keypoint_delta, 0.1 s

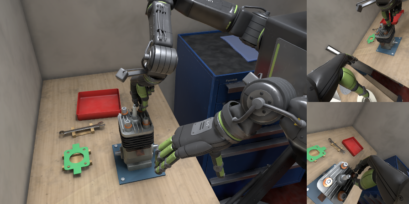R -40 502 699, 1 100 -1, -46 2 89, 17, tips 15 31 124, 24 63 126, 6 63 125, -10 40 66, -22 39 60. L 75 430 383, 0 100 0, 96 0 -28, 96, tips 15 12 123, 21 -106 124, 4 -106 125, -13 -107 122, -28 -104 102. Base. Camera 706, 0 57 82, 100 0 0

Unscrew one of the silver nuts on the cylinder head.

R500500499495500510504500492t500504500i500494500m501495500r500500499l501500500 L500500500 B500500500
